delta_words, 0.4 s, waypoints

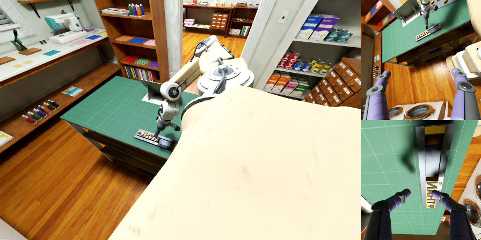R -115 571 394, -31 94 17, -45 2 -89, 44, tips 0 -31 146, 0 30 147. L -273 254 -27, -4 77 64, 76 43 -48, 126, tips 0 75 146, 0 -74 147. Base. Head -70 50. Camera 1506, 0 77 64, 100 0 0

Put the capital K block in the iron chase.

R right 84 up 3 away 86 tipaway 2 cw 22 tipright 3 close 1t500500500i500499500 L left 1 tipaway 0 B500500501
